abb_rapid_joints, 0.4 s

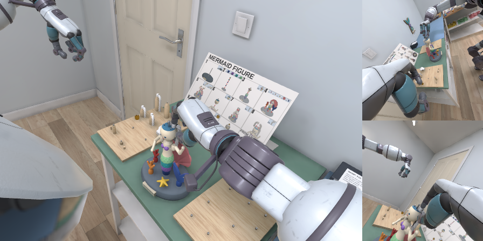R joints 126 43 -85 132 45 -22 49, 562 158 240, 20 64 -74, 22 71 67, 8, tips 21 38 153, 23 78 154, 9 54 92. L joints 114 101 -56 95 128 -93 -58, 481 645 273, 1 0 -100, -49 87 0, 14, tips 24 -34 133, 26 -83 135, 9 -54 92. Torso joints 289. Camera 239 -167 609, 57 56 -60, 74 -67 8
T_ROB_R: MoveAbsJ [125.7,43.1,-85.2,132.2,45.3,-21.8,48.7], vmax, fine, tool0;
T_ROB_R: g_MoveTo 7.7;
T_ROB_R: Set_thumb [21.3,38.2,153.0];
T_ROB_R: Set_index [23.5,78.4,154.5];
T_ROB_R: Set_middle [8.9,54.3,92.3];
T_ROB_L: MoveAbsJ [113.9,101.4,-56.4,95.0,128.0,-93.4,-58.2], vmax, fine, tool0;
T_ROB_L: g_MoveTo 14.0;
T_ROB_L: Set_thumb [24.2,-34.2,133.3];
T_ROB_L: Set_index [25.8,-82.7,135.4];
T_ROB_L: Set_middle [8.7,-54.4,92.4];
Set_torso [289.2];

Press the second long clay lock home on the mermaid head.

T_ROB_R: MoveAbsJ [124.8,42.9,-85.6,132.0,44.8,-21.2,48.1], vmax, fine, tool0;
T_ROB_R: Set_thumb [21.3,38.3,153.0];
T_ROB_R: Set_index [23.4,78.4,154.4];
T_ROB_R: Set_middle [8.9,54.3,92.5];
T_ROB_L: MoveAbsJ [113.9,101.3,-56.5,94.9,127.9,-93.4,-58.2], vmax, fine, tool0;
T_ROB_L: g_MoveTo 14.2;
T_ROB_L: Set_thumb [24.2,-34.5,133.1];
T_ROB_L: Set_index [25.9,-82.0,135.2];
T_ROB_L: Set_middle [8.8,-54.4,92.1];
